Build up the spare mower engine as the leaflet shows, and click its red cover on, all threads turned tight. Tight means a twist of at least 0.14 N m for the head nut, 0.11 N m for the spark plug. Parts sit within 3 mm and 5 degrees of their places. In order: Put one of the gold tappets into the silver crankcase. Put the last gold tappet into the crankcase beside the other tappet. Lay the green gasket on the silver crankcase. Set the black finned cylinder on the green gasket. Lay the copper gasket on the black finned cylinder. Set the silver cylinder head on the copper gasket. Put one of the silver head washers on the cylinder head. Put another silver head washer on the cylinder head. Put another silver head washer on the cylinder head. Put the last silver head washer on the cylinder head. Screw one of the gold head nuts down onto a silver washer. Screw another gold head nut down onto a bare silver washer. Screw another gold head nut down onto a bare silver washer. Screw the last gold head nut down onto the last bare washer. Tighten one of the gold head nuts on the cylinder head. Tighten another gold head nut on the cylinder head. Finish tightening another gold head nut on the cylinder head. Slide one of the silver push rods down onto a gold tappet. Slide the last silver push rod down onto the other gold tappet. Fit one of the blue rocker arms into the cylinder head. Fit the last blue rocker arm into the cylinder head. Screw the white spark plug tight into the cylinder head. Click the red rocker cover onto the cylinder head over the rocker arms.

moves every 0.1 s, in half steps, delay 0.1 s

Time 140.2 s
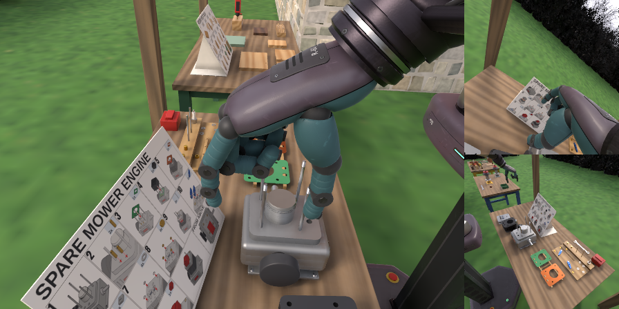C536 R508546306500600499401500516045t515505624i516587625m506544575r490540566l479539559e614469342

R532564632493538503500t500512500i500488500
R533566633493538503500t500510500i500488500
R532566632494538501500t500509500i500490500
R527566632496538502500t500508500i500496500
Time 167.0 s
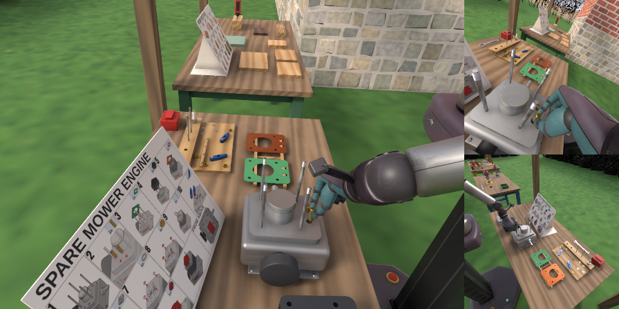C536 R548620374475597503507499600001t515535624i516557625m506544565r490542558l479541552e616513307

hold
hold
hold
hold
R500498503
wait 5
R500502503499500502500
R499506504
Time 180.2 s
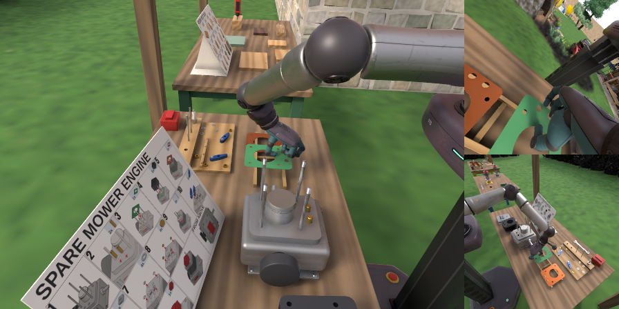C536 R543637446499600496600500493024t516519607i516574608m506544565r490542558l478541553e544536381

R503362475
R504362463
R505366452m500500501
R504376435r500500501l501500501
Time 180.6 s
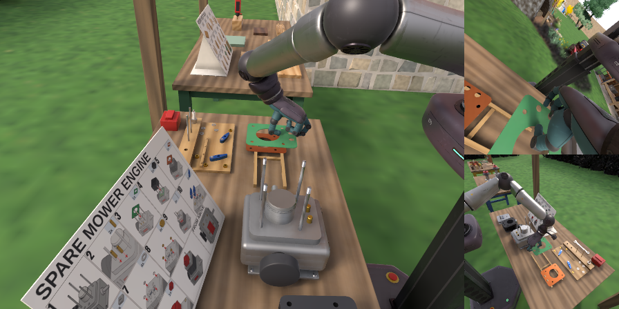C536 R543615442499600496600501493024t516519607i516574608m506544565r490542558l478541553e547521374

R505388420m500500502e547424423
R507406400r500499502l501500502
R507426385m500500502
R508450371500498500500
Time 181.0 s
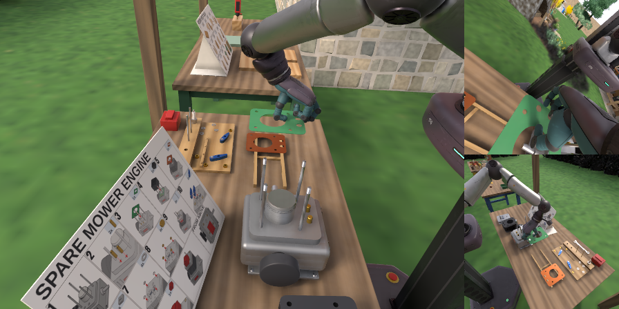C536 R543599431499600496600501493024t516519607i516574608m506544567r490542559l479541554e554508362

R507472365
R507488361
R508496359e565484418
R507502358500498500500m500500499r500501499l500500499
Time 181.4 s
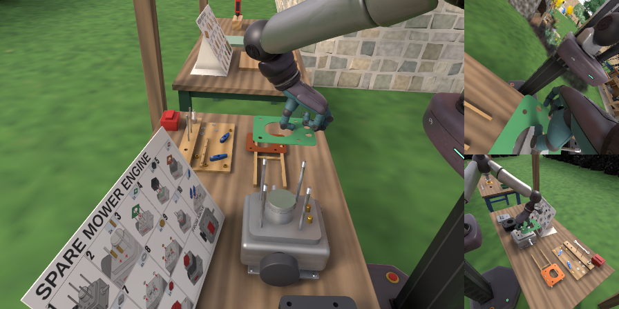C536 R544593406499600497600501494024t516519607i516574608m506544568r490541560l479541555e564501348

R509506362m500500498r500501498
R506514380t500503499l500500498
R507524403m500500498
R504530439r500500499
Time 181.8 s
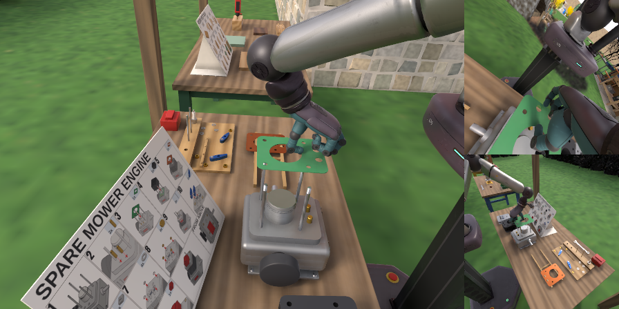C536 R545594385499600498600501495024t516519607i516574608m506544566r490542559l478541553e575499336

R503530471
R501520491
R503510500
hold
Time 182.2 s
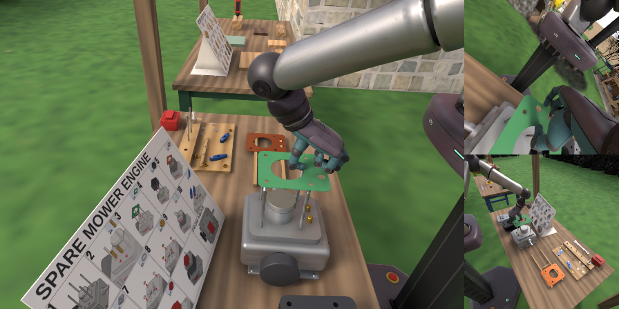C536 R545598379499600497600500495024t516520607i516574608m506544565r490542558l478541553e577501333

hold
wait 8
R501500506
R500502507501500498500
hold
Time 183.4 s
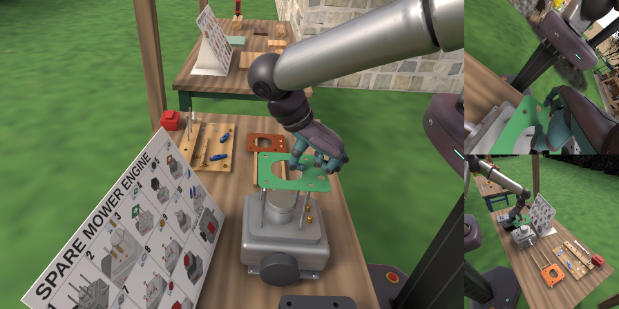C536 R545599379499600497600501495024t516520607i516574608m506544565r490542558l478541553e576501333

hold
hold
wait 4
R502502501
R503506500
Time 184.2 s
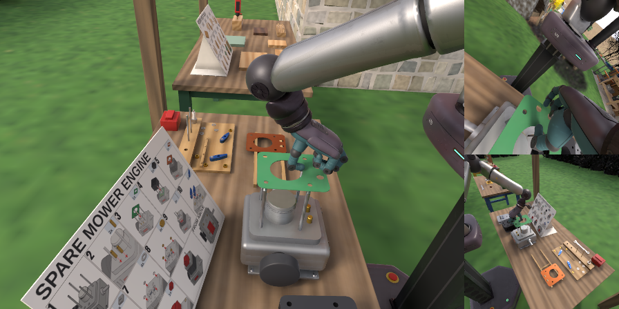C536 R545599380500600498600500495024t516520607i516574608m506544565r490542558l478541553e576502333

R503508500
R502508501
R502506501
hold
